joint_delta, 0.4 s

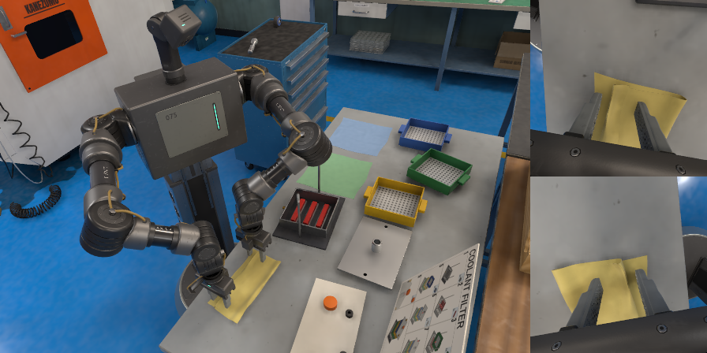R joints 89 16 -122 98 -58 -6 -125, 483 -149 24, 0 0 -100, -90 -44 0, 44. L joints 87 -1 -121 104 -61 -10 129, 396 28 23, 0 0 -100, 90 44 -1, 44. Torso joints 795. Base. Camera 1153 -276 1041, -69 34 -64, 51 86 -9

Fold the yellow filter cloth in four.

R492498497491505496494500 L491498495490504495493500 B500500500
